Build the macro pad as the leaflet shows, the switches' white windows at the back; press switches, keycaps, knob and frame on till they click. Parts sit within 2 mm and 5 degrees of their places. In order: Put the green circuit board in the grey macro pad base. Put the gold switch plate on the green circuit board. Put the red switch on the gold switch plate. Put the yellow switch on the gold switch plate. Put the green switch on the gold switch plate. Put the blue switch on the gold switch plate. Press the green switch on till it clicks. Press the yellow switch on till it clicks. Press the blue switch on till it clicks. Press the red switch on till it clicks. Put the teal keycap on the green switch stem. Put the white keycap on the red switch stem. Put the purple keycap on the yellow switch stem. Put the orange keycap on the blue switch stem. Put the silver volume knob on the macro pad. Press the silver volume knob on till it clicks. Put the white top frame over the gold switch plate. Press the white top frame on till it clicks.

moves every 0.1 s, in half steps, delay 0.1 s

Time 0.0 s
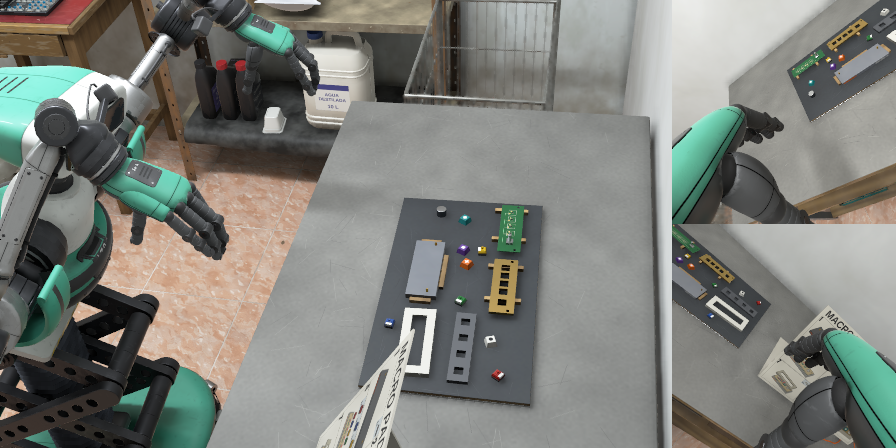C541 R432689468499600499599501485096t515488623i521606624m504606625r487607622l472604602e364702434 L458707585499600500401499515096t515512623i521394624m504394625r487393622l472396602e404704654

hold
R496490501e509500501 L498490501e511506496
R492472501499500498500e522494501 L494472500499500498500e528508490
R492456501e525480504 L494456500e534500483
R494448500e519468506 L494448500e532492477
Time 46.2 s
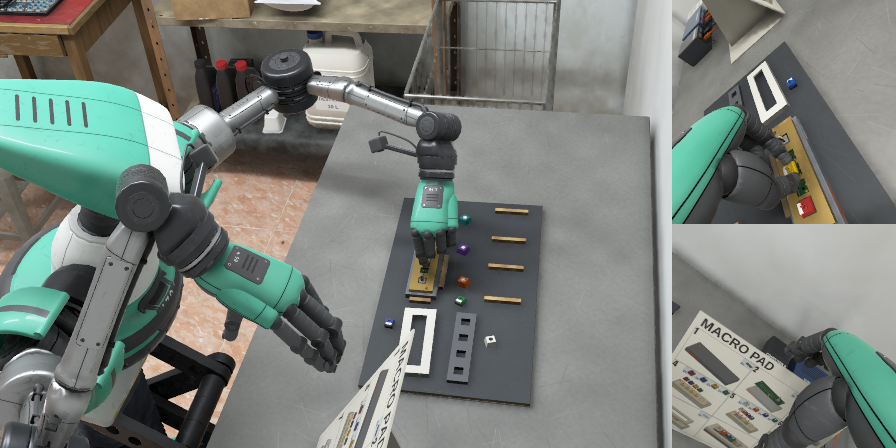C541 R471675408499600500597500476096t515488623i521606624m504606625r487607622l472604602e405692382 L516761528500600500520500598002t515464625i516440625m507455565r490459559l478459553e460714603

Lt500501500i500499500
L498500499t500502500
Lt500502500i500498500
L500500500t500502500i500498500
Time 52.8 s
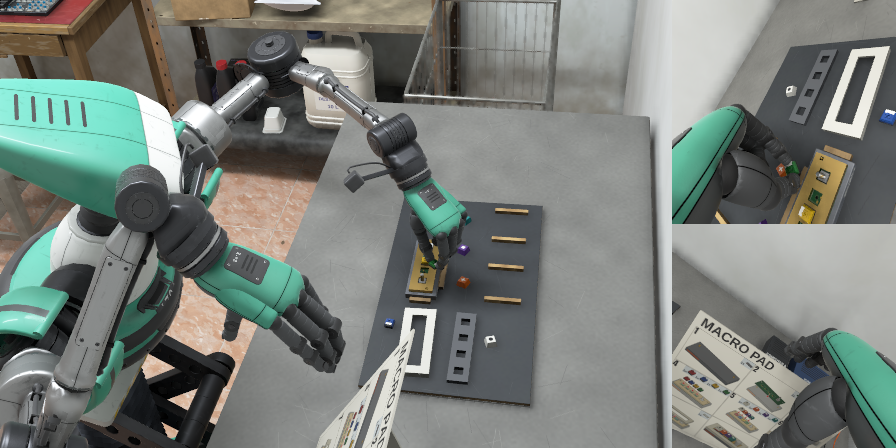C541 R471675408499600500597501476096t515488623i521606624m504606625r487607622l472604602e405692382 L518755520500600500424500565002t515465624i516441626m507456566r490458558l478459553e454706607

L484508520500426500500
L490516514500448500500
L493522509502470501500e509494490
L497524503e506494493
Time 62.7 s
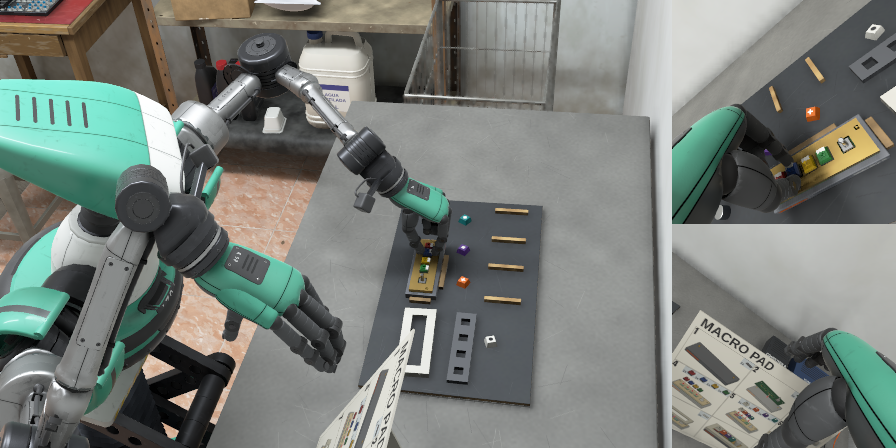C541 R471675408499600500597500476096t515488623i521606624m504606625r487607622l472604602e405692382 L517762533500600500402500519003t515467625i516442626m507456566r490459559l479459553e450709611

Lt500502500i500498500
Lt500502500i499498500
Lt500504500i499494500m500500501r500500501l500500501
Lt500502500i499493499m500500502r500502503l500502503
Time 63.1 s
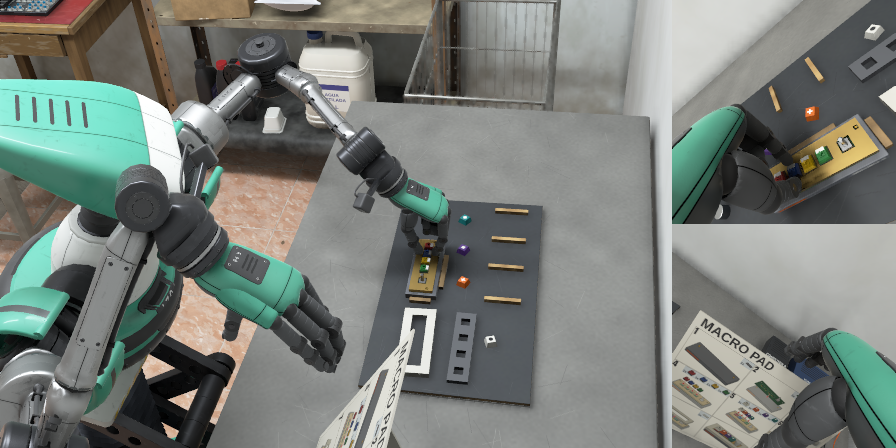C541 R471675408499600500597500476096t515488623i521606624m504606625r487607622l472604602e405692382 L517762532500600500402500519006t515470625i516440626m507456566r490459559l479459553e450709611

Lr500502503l500501504
Lt501499499i500498499m500500502r500502503l500500503
Lt500499500i500501500m500500502r500500502l500500502
Lm500500502r500500502
Li500502500m500500502l501500501
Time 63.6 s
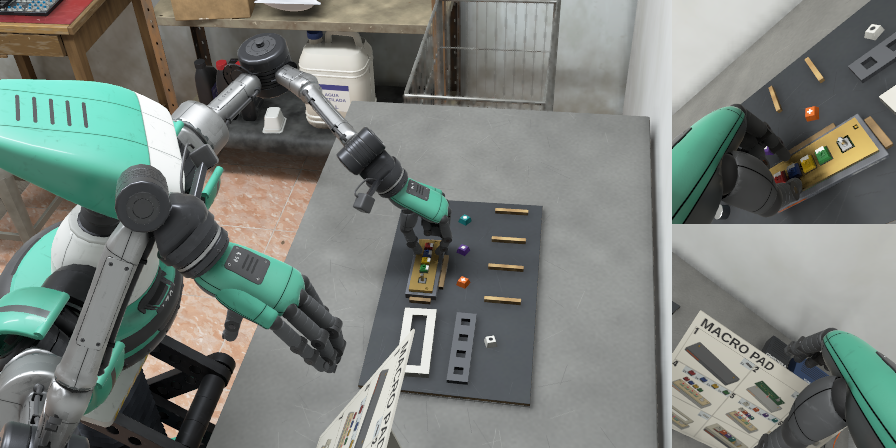C541 R471675408499600500597500476096t515488623i521606624m504606625r487607622l472604602e405692382 L517762533500600500402500519010t515471624i515435625m507456569r490461563l478460558e450709611

Lm499500502r500500502l501500501
Li500501500m499500502
L500496500m500500502r500499501
L500486500m500500502r500499501l500501501
L498474499t500497500i500502500m500500503
L497474495t500495499i500503499m500500502
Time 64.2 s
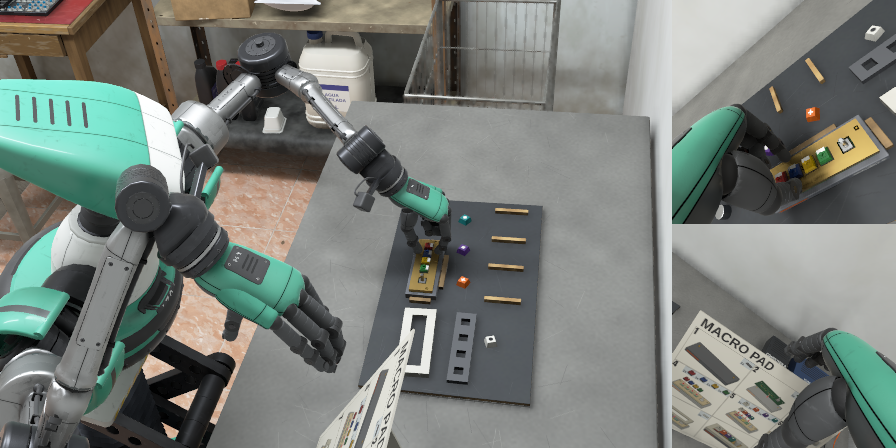C541 R471675408499600500597500476096t515488623i521606624m504606625r487607622l472604602e405692382 L517760532500600500402500519009t515470625i515436625m506457572r490460566l479461559e450709611

L496482486t501493498i501506499m500500498r500499498l501499498
L492492469500504500500t500499500i499500500m500500501r500500501l501500500
L489500457t500497499i500502499m500499500r500500499l500500499
L490506462500504500500t500497499i500503499m500500498r500500497l500500498
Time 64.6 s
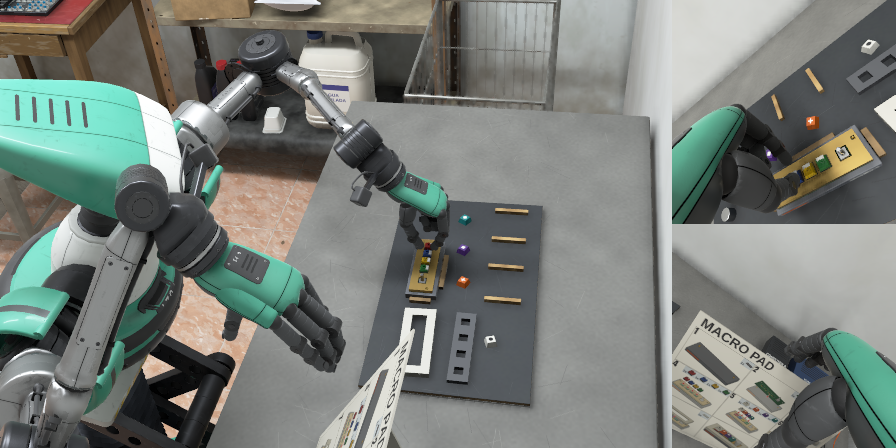C541 R471675408499600500597500476096t515488623i521606624m504606625r487607622l472604602e405692382 L516757529500600500402500520002t515465624i516440625m506457572r490460565l479461559e451707610

L493508473t500501500i500499500m500500501r500500501l500500501
L496506486t500498500i500502500m500500499r500499500l501500500e506492493
Lm500500498r500499498l500499498e501492498
Lm500500497r500500497l500500497
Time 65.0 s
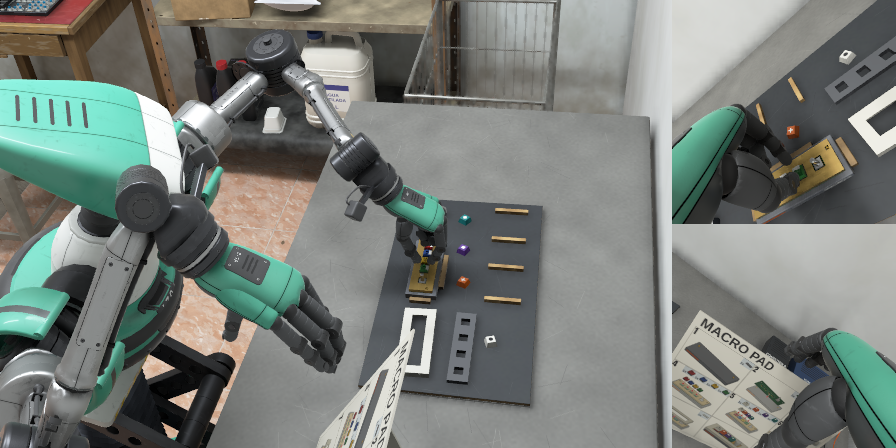C541 R471675408499600500597501476096t515488623i521606624m504606625r487607622l472604602e405692382 L514758523500600500402500521000t515463623i516441624m506456572r490459565l479461558e455705606

Lt500502501i500498501m500500503r500501502l500501502
Lt500499501i500500501
Lt500498501i500501501
Lt500496500i500503500
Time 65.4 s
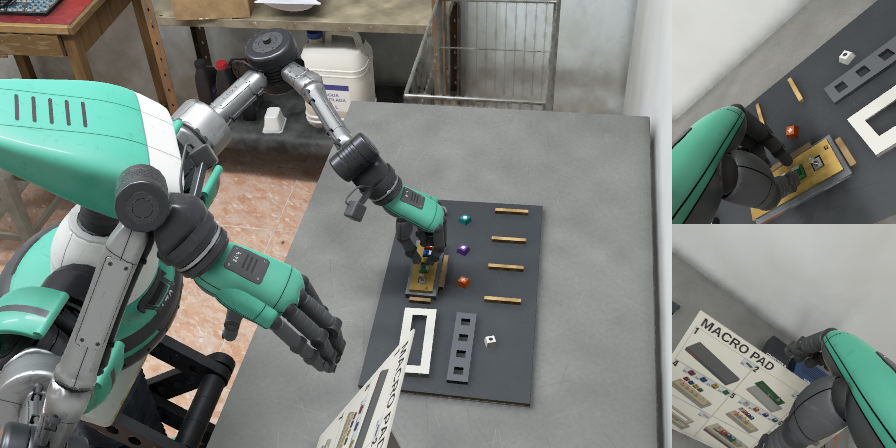C541 R471675408499600500597500476096t515488623i521606624m504606625r487607622l472604602e405692382 L514758523500600500402500521000t515463624i516441625m507457574r490460565l479461559e455705606

Lt500495500i500504500
Li501504500
L500500500i501504500
L500510500t500499500i501504500
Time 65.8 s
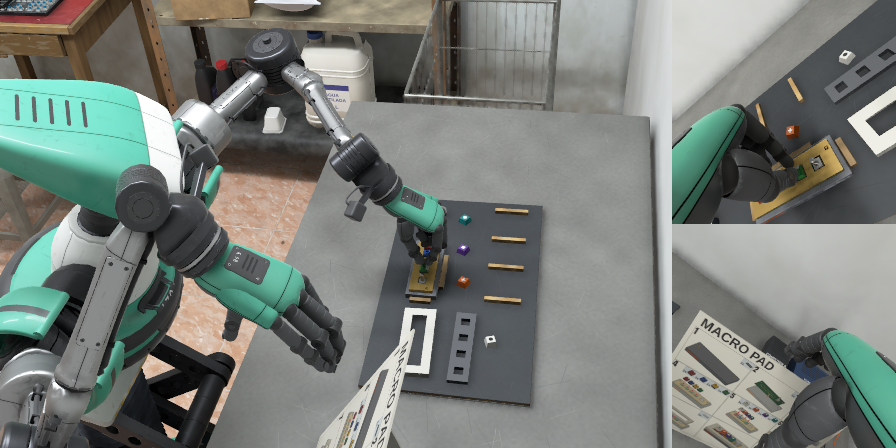C541 R471675408499600500597500476096t515488623i521606624m504606625r487607622l472604602e405692382 L514758523500600500402500521000t515458625i516445626m507456574r490460566l479461560e455705606

L500520500t500495498i500505498m500500499r500499499l500499499
L500526500t500492498i500506498m500500497r500500497l501500498
L500526500i501506498l501500497
L499524502m500500497r500500497l501500497
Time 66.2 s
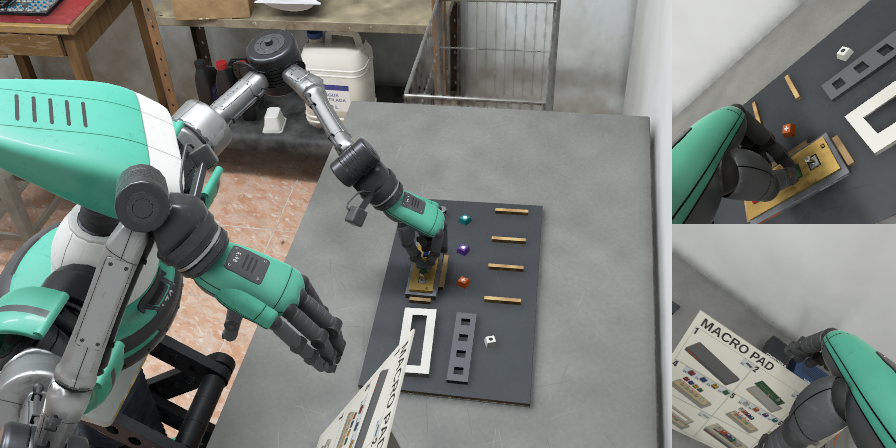C541 R471674408500600500597500476096t515488623i521606624m504606625r487607622l472604602e405692382 L514761523501600500402501522000t515458625i516447625m507456572r490460564l479461558e455706606

L499520502m500500497r500500497
L501504502m500500497l500499498
L501488504m500500497r500499498
L505482520m500500497l500499499
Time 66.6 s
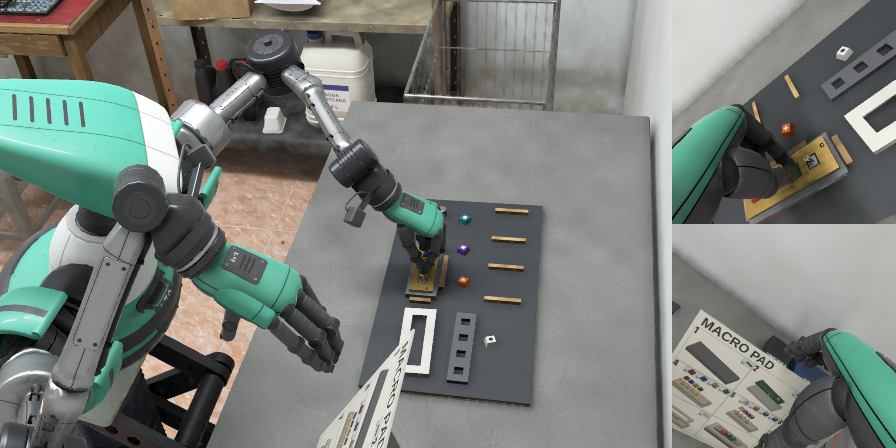C541 R471675408500600500597500476096t515488623i521606624m504606625r487607622l472604602e405692382 L514761523500600500402500522000t515457625i517446626m507456569r490460561l479461555e455706606

L505484533l500499499
L503502526r499499499
L502518509
L500526500
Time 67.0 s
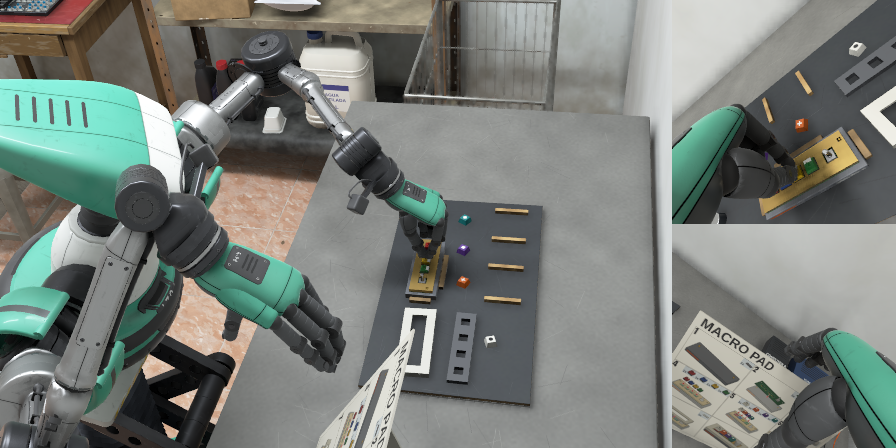C541 R471674408500600500597500476096t515488623i521606624m504606625r487607622l472604602e405692382 L515759528500600500402500521000t515457625i517446626m507456566r490459560l479459554e452708609

L501526498
L498524499
L499520502
L500504500e498492499
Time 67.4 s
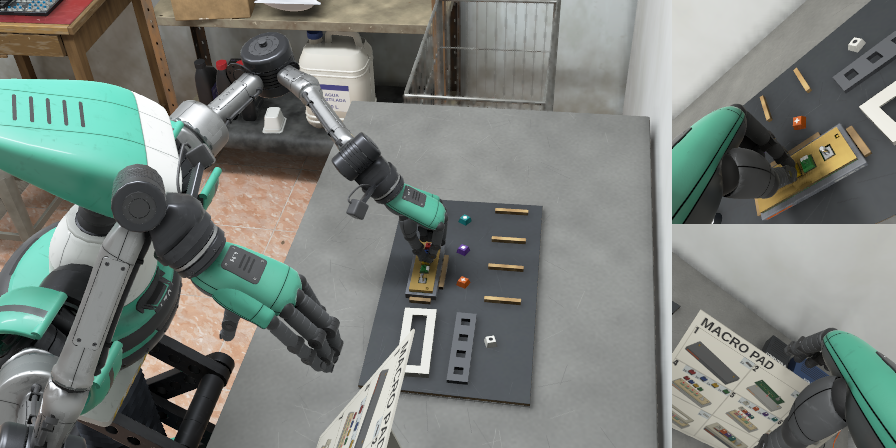C541 R470674408500600500597500476096t515488623i521606624m504606625r487607622l472604602e405692382 L515761528501600500402501521000t514457625i517446626m507456566r490459559l478459554e452708609

L501486504
L503482518
L505486533
L503502526
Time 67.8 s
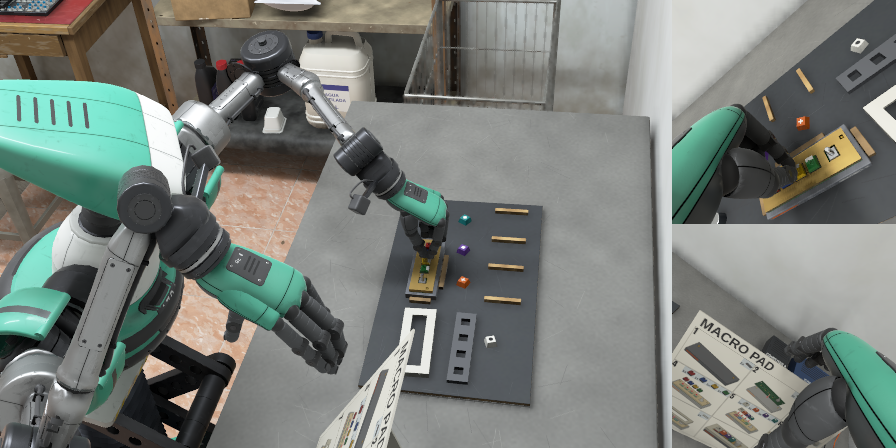C541 R471675408499600500597501476096t515488623i521606624m504606625r487607622l472604602e405692382 L516759530500600500402500521000t515457625i517446626m507456566r490459559l478459554e450708611

L502516509
L500526500
L501526498
L500524500
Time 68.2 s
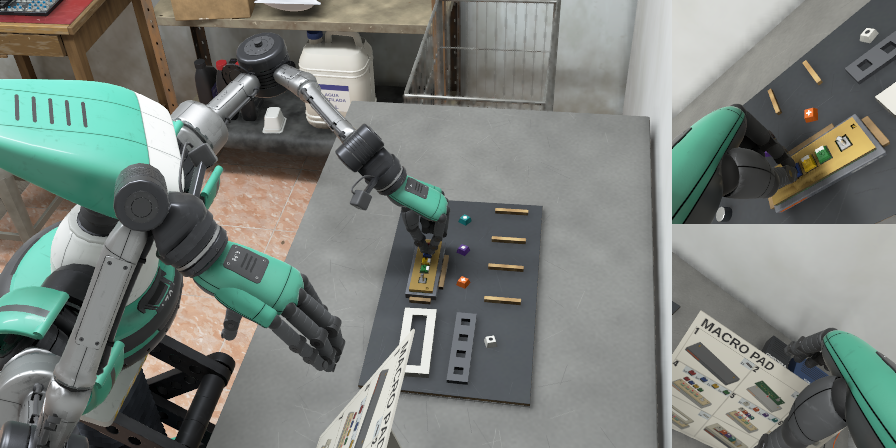C541 R471674408500600500597500476096t515488623i521606624m504606625r487607622l472604602e405692382 L516761532500600500402500522000t514457625i517447626m507456566r490459559l478459554e449710612

L500518500
L500504500
L499486504
L503482518
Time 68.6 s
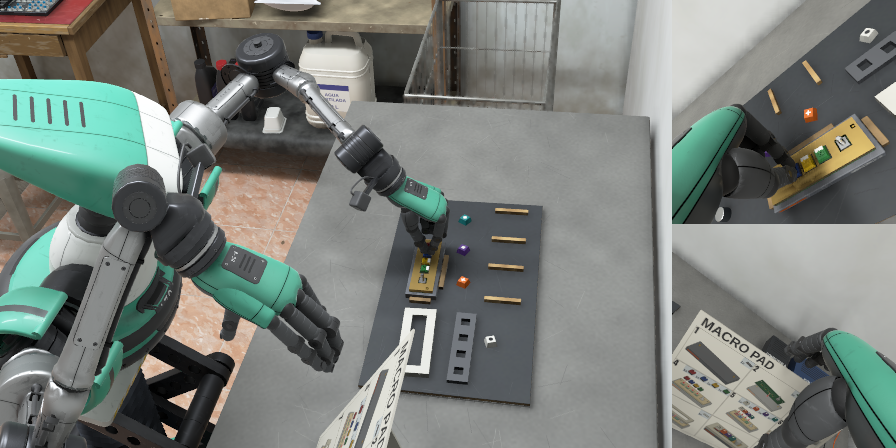C541 R471675408499600500597501476096t515488623i521606624m504606625r487607622l472604602e405692382 L516761532500600500402500521000t514457625i517446626m507456566r490459559l478459554e449710612

L506486531
L503502526
L501518511
L500526500
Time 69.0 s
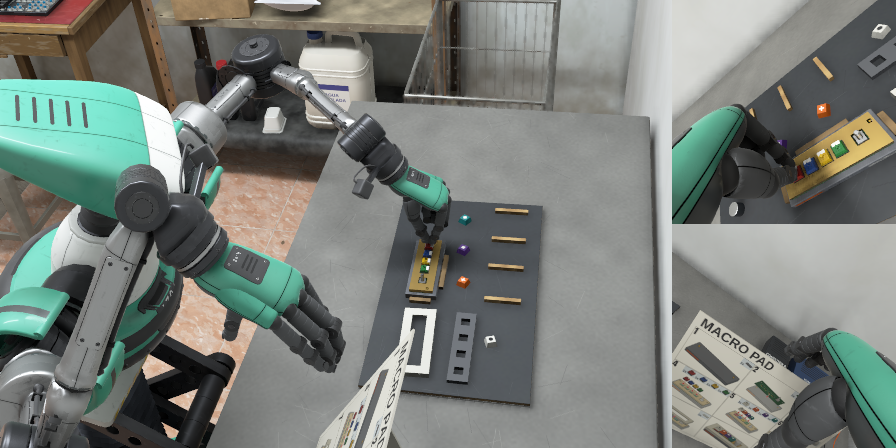C541 R471674408500600500597500476096t515488623i521606624m504606625r487607622l472604602e405692382 L517759537500600500402500521000t514457625i517446626m507456566r490459559l478459554e446711614

L501526498
L500524500
L500518500
L500496500
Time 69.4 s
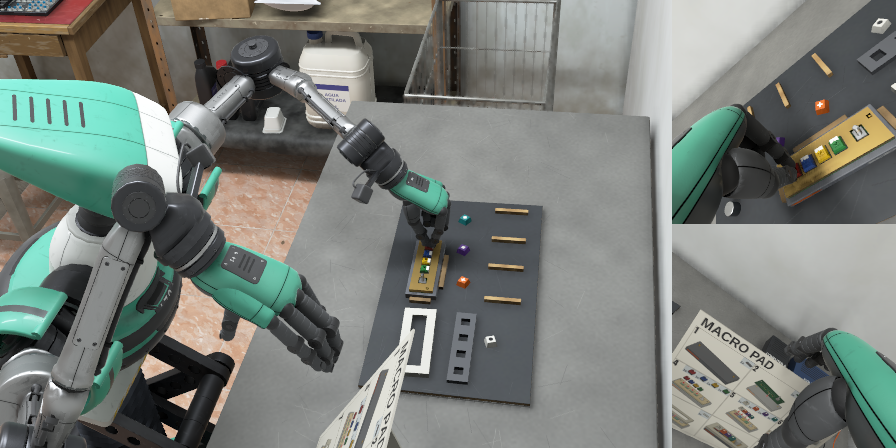C541 R470674408500600500597500476096t515488623i521606624m504606625r487607622l472604602e405692382 L517761537501600500402501521000t514457625i517447626m507456566r490459559l478459554e446712614

L500474500
L500472500e499490498
Le498490499
hold
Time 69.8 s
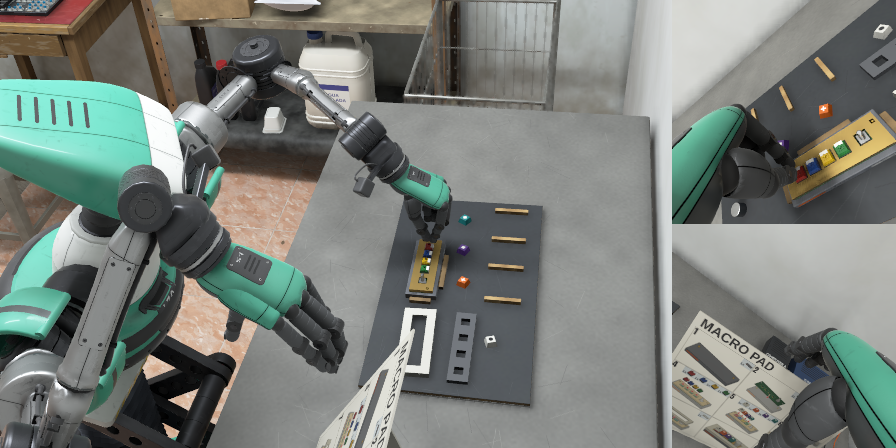C541 R471675408499600500597501476096t515488623i521606624m504606625r487607622l472604602e405692382 L518757537500600500402500521000t514457625i517446626m507456566r490459559l478459554e446711614

L500498500
L501498502500502500500
L507490510500508500500t501499499i500502499m500500502r500500501l501501501
L517482521500516500500t501508500i499494500m500500505r500502503l500500502
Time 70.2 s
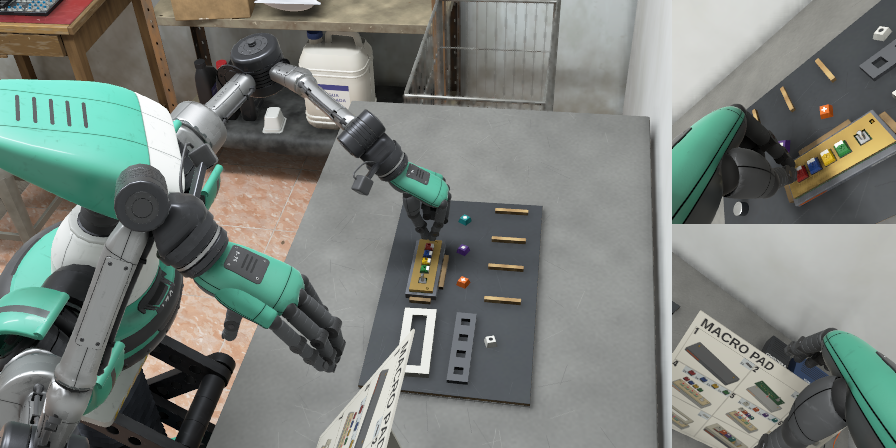C541 R471675408499600500597500476096t515488623i521606624m504606625r487607622l472604602e405692382 L518757537500600500403500523000t514457625i517446626m507456566r490459559l478459554e446711614

L533484538500530500500t501514500i499489500m500500506r501503504l501502503
L548490557500544500500m500500506l501502503
L557496570500552500500i499493500m500500502r500500502l501501503
L559500571500554500500m500500502l500500502
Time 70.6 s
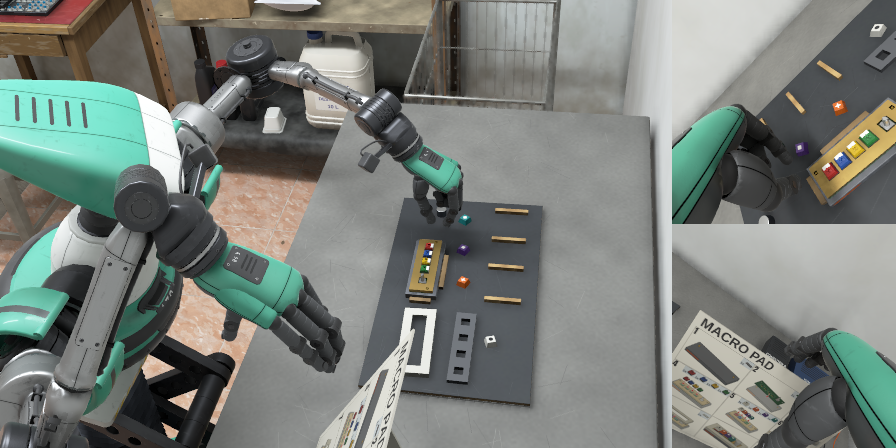C541 R471674408500600500597500476096t515488623i521606624m504606625r487607622l472604602e405692382 L524754545500600500409500542007t515469625i516437626m507456573r491461563l479461557e444712616

L548510557499546498500r500499501
L534522541499534498500r500499501l500500501
L519526522501518498500r500499501
L508522509r500499501
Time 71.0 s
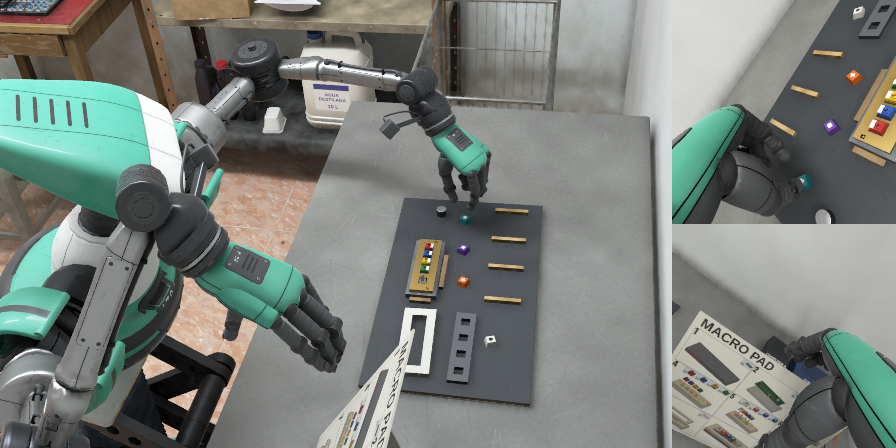C541 R471675408499600500597500476096t515488623i521606624m504606625r487607622l472604602e405692382 L535756557500600499428500569011t515471625i515435626m507456575r490461565l479461559e446713615

L501512502500502500500
hold
L498500499
hold
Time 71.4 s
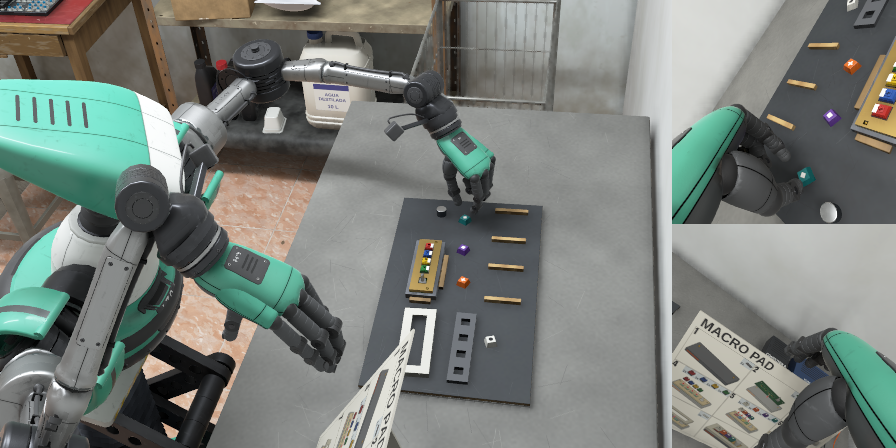C541 R471675408499600500597500476096t515488623i521606624m504606625r487607622l472604602e405692382 L536759558500600499430500572011t515471625i515435626m507456575r491460566l479461559e446714614

L498502499
L498510499
L498520499e501496502
L500526500
L500524500
